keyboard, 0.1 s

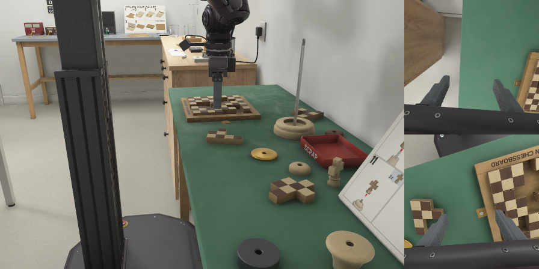R 42 252 891, 0 100 0, 5 0 100, 79. L 73 174 1315, 1 100 0, 13 0 -99, 73. Base. Camera 325, 0 37 93, 100 0 0

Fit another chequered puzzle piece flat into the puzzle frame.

R> d2 f3 s24 e2
